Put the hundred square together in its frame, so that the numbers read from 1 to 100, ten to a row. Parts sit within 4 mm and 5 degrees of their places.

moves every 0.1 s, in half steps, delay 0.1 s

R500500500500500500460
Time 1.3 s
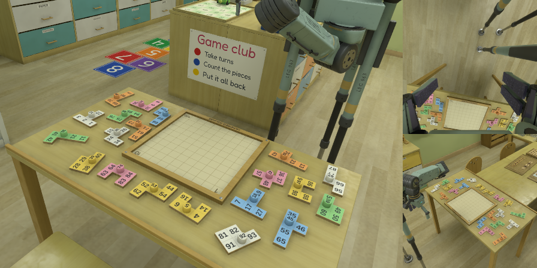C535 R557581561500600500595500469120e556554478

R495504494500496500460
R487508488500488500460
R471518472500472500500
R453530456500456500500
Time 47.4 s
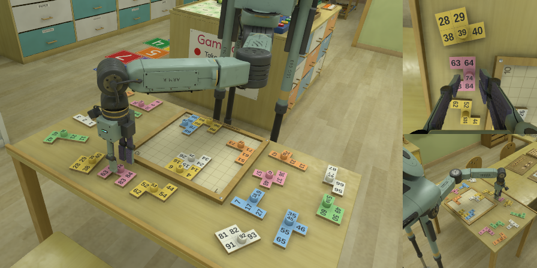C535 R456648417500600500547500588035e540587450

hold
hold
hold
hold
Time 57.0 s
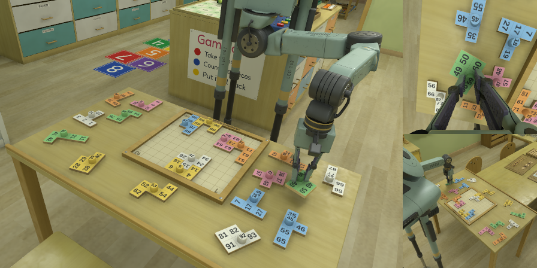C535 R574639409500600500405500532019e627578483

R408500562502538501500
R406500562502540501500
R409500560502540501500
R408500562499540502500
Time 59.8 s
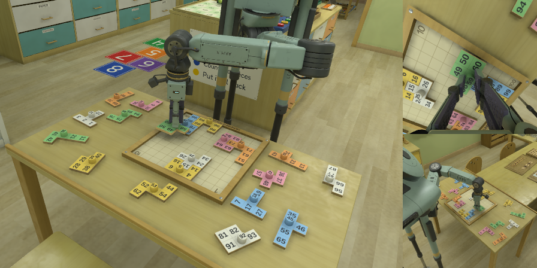C535 R491641466500600500502500600019e580577453

R499522502
R499516502
R499514502
R499508502
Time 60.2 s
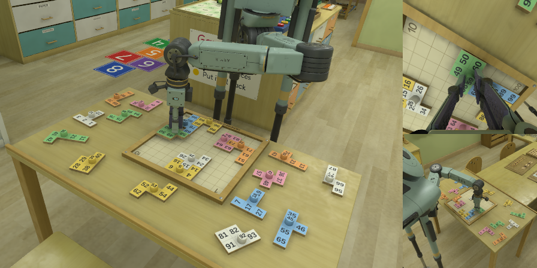C535 R491647466500600500503500600019e580580452

hold
hold
R500500500500500500521
hold
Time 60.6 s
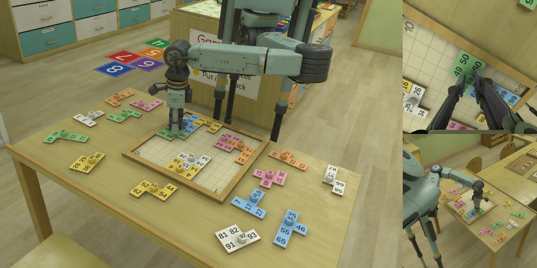C535 R491648467500600500503500600019e580580452

hold
hold
hold
hold
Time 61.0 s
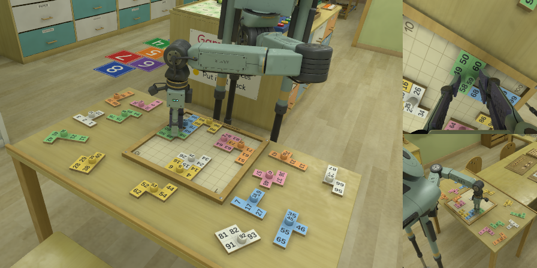C535 R491648467500600500503500600040e580580452

R500494500
R500482500
R493474502500496500500
R486472506500490500500
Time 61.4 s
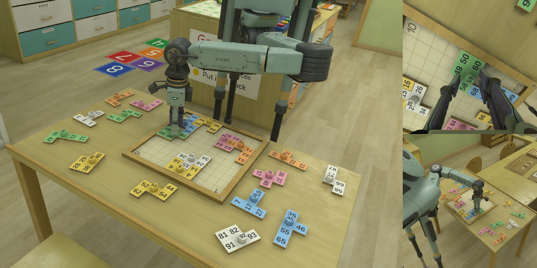C535 R491645467500600500503500600040e580579452

R468480515500478500500
R446490528501462498500
R426498536501448498500
R416500542500442500500
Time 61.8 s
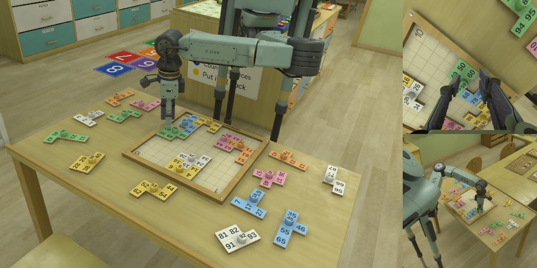C535 R482642471500600500483500599040e573576451

R414500543499438502500
R414500543499438502500
R414500543500438500500e402494508
R411500544500436500500e400496514
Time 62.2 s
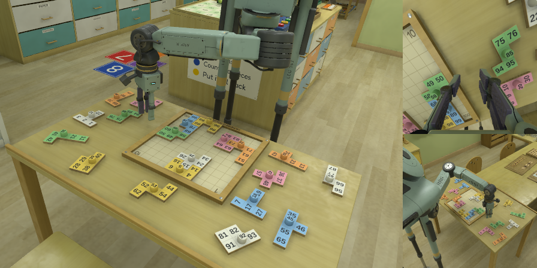C535 R465642480500600500443500582040e552572451

R419502540500440500500
R426500536499448502500
R443504529499460502500
R463510520499472502500
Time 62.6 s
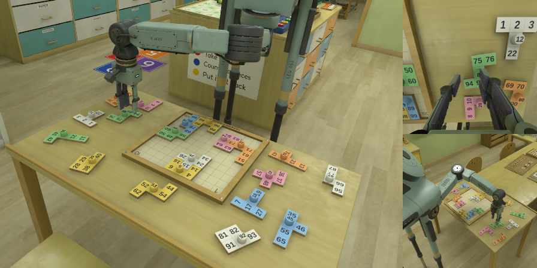C535 R448642488500600500415500553040e533571455

R481512509499484502500
R493512502
R498508501
R500504500500500500500
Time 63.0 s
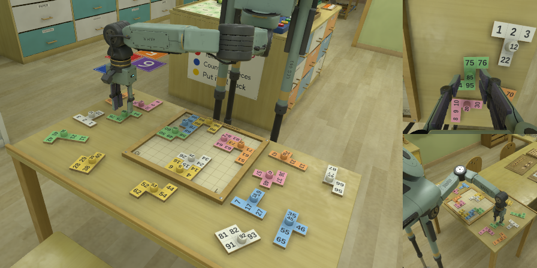C535 R445645490500600500410500544040e528572456

R500500500
hold
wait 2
R500516500500498500473
R502532501
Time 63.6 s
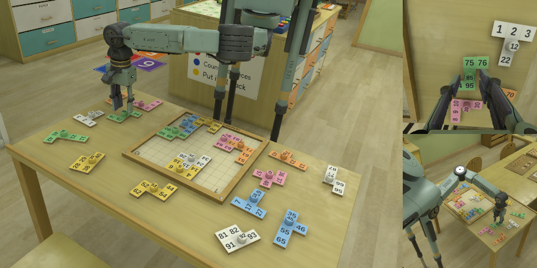C535 R445645490500600500410500544040e528572456

R502528501
hold
hold
hold
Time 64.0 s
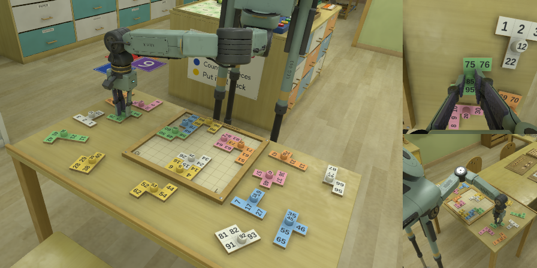C535 R445649490500600500410500543019e527574456

hold
R500496500500500500492
R500484500
R502470501
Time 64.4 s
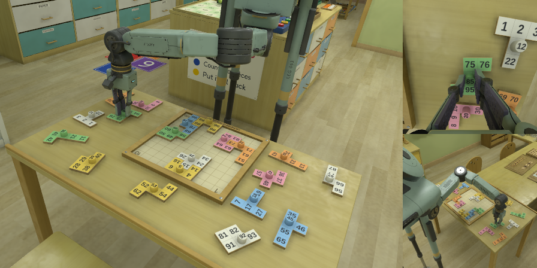C535 R445648490500600500410500543019e527573456

R511456497
R529452494
R556464488500502500500
R583482481
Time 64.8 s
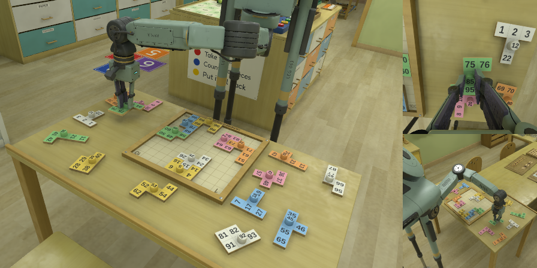C535 R449640489500600500410500543019e531570456

R601494476501504498500
R610498475501504498500e613498486
R612500473501504498500
R614500474501504498500
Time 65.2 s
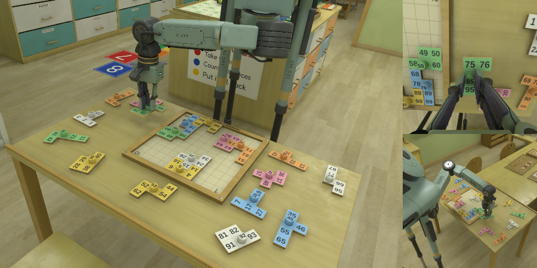C535 R470639484499600500411500546019e551567453

R614500474501504498500
R614500476501504498500
R614502474501504498500
R612500473501504498500e626516538
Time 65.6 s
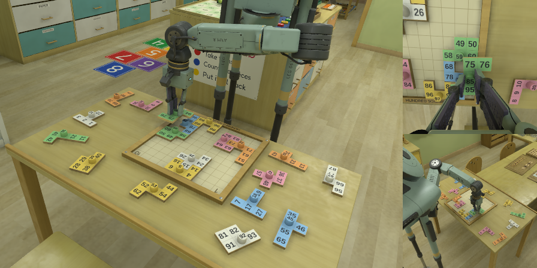C535 R493638479499600500412500548019e577567454

R614500474501504498500
R612500475501504498500
R601502476501504498500
R585504480
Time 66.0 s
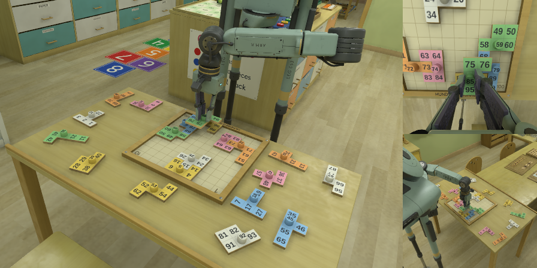C535 R516638473500600500414500551019e603570464

R561510485501502498500
R538512491
R518510497
R504504499500500500500
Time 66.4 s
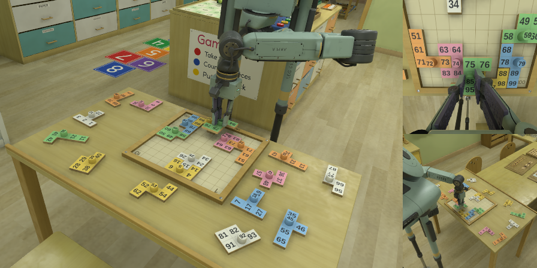C535 R528641470500600500415500552019e618573474

hold
hold
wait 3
R501514498
R501528498
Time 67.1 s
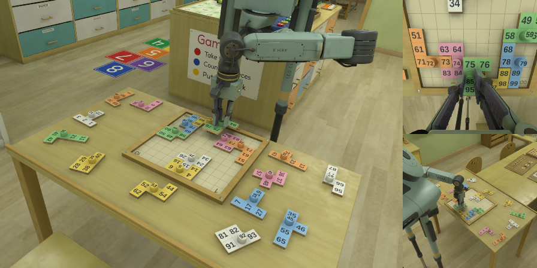C535 R528641470500600500415500552019e618574474

R500532500
R500524500
R500516500
R500512500
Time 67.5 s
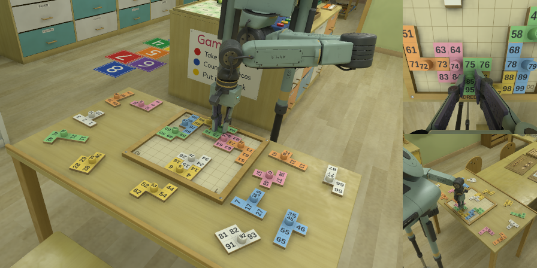C535 R528646470500600500415500552019e618576473

hold
hold
hold
R500502500500500500521
hold
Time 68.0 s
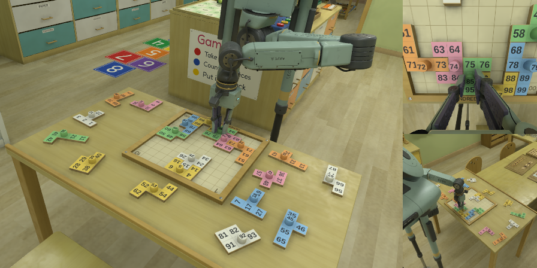C535 R528648470500600500415500552019e618577473

hold
hold
hold
hold
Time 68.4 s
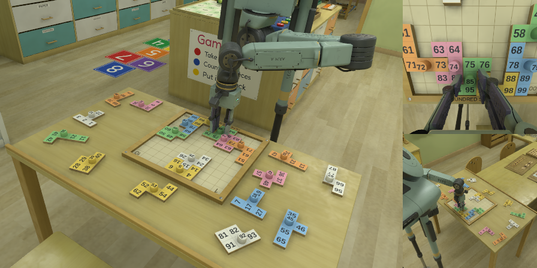C535 R528648470500600500415500552038e618577473

R500492500
R500480500
R507472498
R515472492
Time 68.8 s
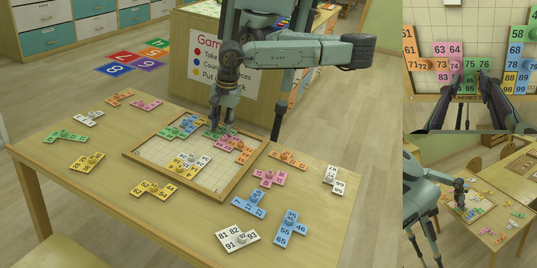C535 R528645470500600500415500552040e618575474

R535480481
R555490469
R575498460500502500500
R585502453e559524568
